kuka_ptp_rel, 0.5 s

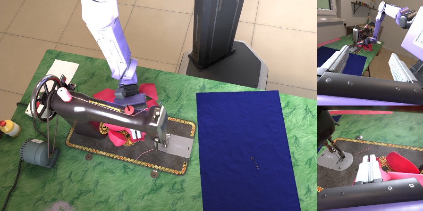R joints 151 73 -59 107 141 -74 18, 295 -611 26, 84 -31 -45, -35 -94 0, 4. L joints 118 33 39 91 58 -88 85, 464 35 330, -39 -92 -7, -92 39 2, 94. Torso joints 756. Camera 604 -628 839, -40 14 -91, 49 87 -9

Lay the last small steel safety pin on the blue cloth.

R: PTP_REL {A1 0.00, A2 0.38, A3 0.03, A4 -0.41, A5 -0.24, A6 -0.20, A7 0.16}
R: GRIP(1.0)
L: PTP_REL {A1 -0.07, A2 -0.10, A3 0.04, A4 -0.13, A5 0.03, A6 0.00, A7 0.05}
